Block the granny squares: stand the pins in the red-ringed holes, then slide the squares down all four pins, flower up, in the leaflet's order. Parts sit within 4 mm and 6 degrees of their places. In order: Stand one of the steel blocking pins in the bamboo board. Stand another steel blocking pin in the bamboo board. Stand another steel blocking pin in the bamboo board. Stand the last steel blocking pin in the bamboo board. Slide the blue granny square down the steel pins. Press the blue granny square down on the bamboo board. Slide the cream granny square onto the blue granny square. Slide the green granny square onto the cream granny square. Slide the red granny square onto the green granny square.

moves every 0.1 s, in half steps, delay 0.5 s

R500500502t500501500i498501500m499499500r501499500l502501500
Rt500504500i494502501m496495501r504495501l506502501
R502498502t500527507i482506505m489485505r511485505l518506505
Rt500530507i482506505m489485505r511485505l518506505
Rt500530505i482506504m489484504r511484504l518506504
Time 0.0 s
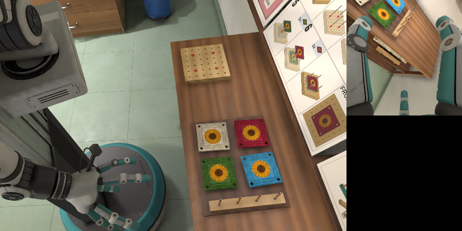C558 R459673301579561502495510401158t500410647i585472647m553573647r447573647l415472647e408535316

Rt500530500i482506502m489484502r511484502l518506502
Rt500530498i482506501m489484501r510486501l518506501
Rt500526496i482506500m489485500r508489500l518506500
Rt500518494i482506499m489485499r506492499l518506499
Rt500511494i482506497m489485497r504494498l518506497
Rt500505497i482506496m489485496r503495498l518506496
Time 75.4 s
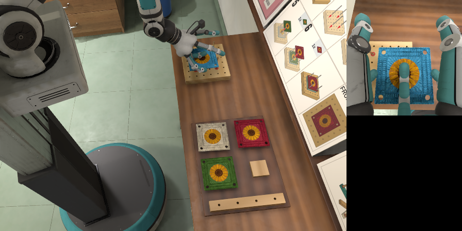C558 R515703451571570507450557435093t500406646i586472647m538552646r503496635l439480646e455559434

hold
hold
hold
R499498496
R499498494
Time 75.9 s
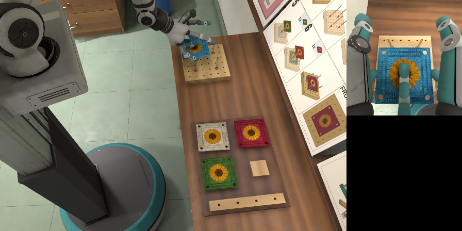C558 R510705463571570507449557436093t500406646i586472647m538552646r503496635l439480646e451562439

hold
hold
hold
R516500498
R534500501500500502500
R544502500501500504500
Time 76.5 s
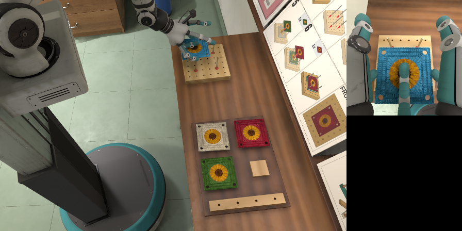C558 R510705462571570507449557436093t500406646i586472647m538552646r503496635l439480646e451562439

R546504502
R536510501502500502500
R520514499
R506518497
R500518498
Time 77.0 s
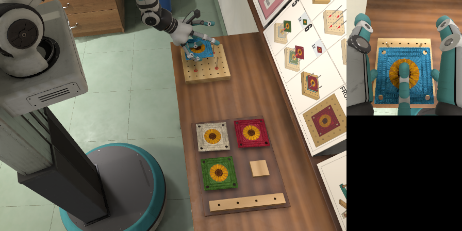C558 R516705462570571507448557436093t500406646i586472647m538552646r503496635l439480646e454563437

R498518498
R498522498
R500530500
R498540498
R498540498
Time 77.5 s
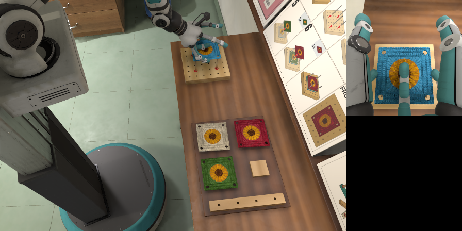C558 R522710463569572507448556436093t500406646i586472647m538552646r503496635l439480646e458567436

R498538498
R498530498
R499520496
R498508498
hold
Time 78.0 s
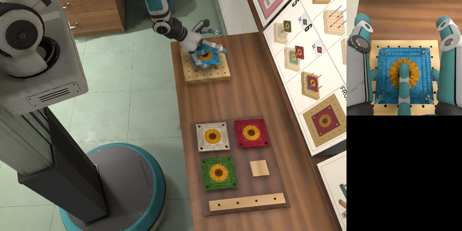C558 R522719463569572507448556436093t500406646i586472647m538552646r503496635l439480646e460576438

hold
hold
Rm506508500l490497500
Rm507510499l488496499
Rm509512498l486495498
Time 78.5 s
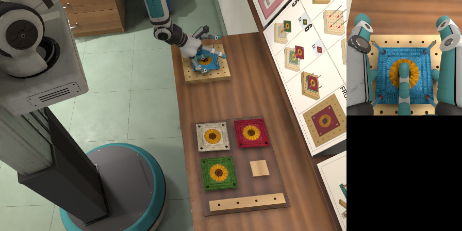C558 R522724463569572508448557436093t500406646i586472647m538552646r503496635l439480646e460580439

Rm507509498l495498499
Rm503504500l503501501
Rm497498501l506502501
R500498498t500501500m491491502
R500498498m487487502l503501500
Rm487487501
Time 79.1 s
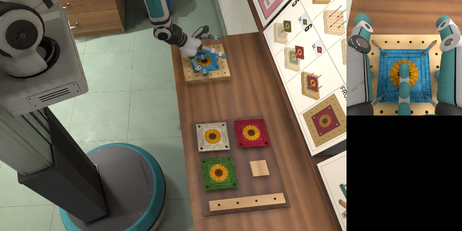C558 R522724463569572507448557436102t500406646i586472647m546562645r503496635l426476645e460580439

Rm490489500
Rm502501500
Rm510509499
Rt500499500m514513498
Rm508509499
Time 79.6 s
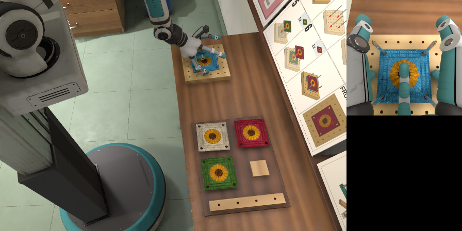C558 R522724463569572507448556436091t500408646i586472647m536552647r503496635l432478646e460580439

R498488498m501502500
R498472498m497499501
R499448494l500500501
R500426486t500501500m498499500
R501424462500502500500m499499500
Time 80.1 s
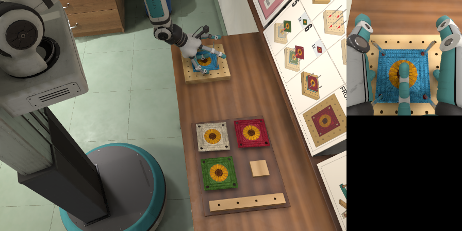C558 R522724463569572508448557436100t500407646i586472647m545559646r503496635l432478646e460580439

R502444430
R501470405
R502494397500502500500
R502508395500504500500
R501514393
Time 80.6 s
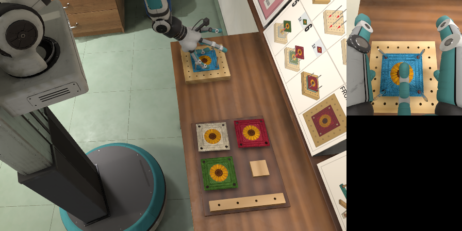C558 R522710460569572507448557436097t500407646i586472647m542558647r503496635l432478647e459567435

R501514393498502500500t500499500
R501512393
R500512395500502500500
R501514393
R501514393500502500500t500501500
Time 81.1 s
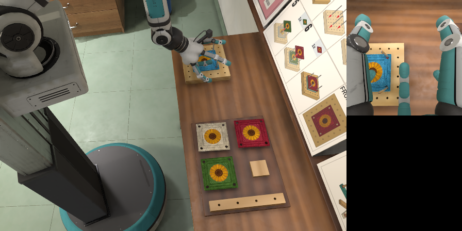C558 R522709433569572506446556437097t500408646i586472647m542558647r503496635l432478647e468562422

R499514393500502500500
R500512395
R500514395500502500500
R500514397500504500500
R501512403
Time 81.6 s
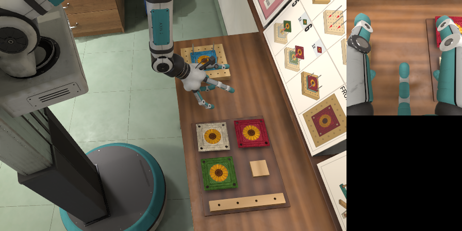C558 R523713406569573505445556438098t500407646i586472647m542558647r503496635l432478647e479565402

R501508421
R499506445
R498502469
hold
R498498498
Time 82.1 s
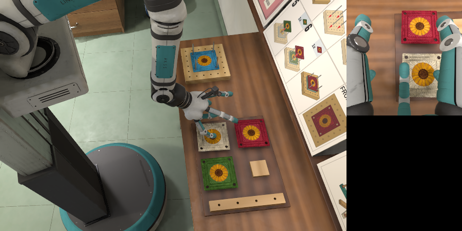C558 R523716379569572504444556439097t500408646i586472647m542558647r503496635l432478647e484569376

hold
hold
hold
hold
R500498502
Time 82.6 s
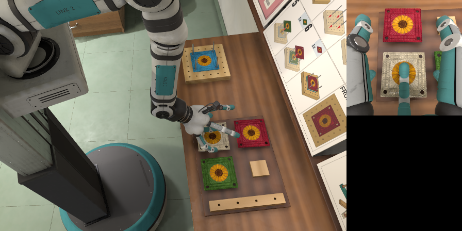C558 R523717371569572504444556439097t500408646i586472647m542558647r503496635l432478647e484570368

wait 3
R498512500
R498526500
R498532500
R498530500
R496528499
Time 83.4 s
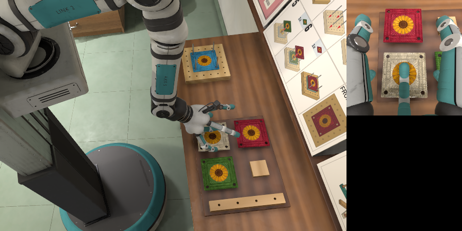C558 R524717371569572503444556439097t500408646i586472647m542558647r503496635l432478647e484570368

R498522500
R498512500
hold
hold
hold
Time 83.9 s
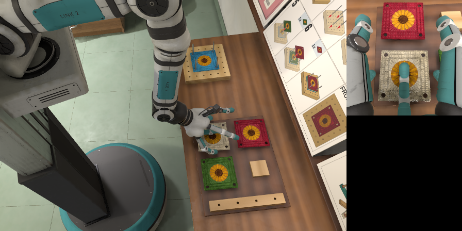C558 R524724371569572503444556439097t500408646i586472647m542558647r503496635l432478647e486578368

Rm494491500l509503500
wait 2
Rm495495500l507502499
Rm492493500l508503499
Rt500499500m490491499l510505499
Rm488490499l511507499
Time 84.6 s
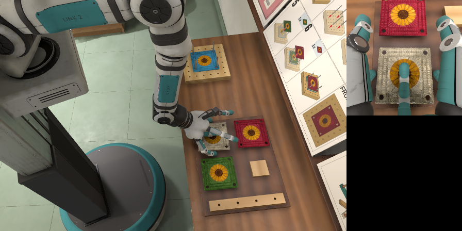C558 R524727371569572503444556439094t500408646i586472647m539554647r503496635l437479647e487580368

Rm487489499l513509499
Rm486488499l515511499
hold
hold
R498482500
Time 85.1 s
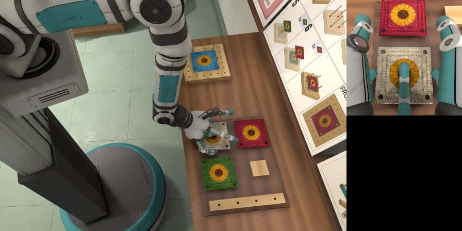C558 R524727371569572503444556439093t500406646i586472647m538551646r503496635l439479646e487580368

R497464506
R494448531
R490444559
R486450585498498500500
R484462601
R483470607500498500500
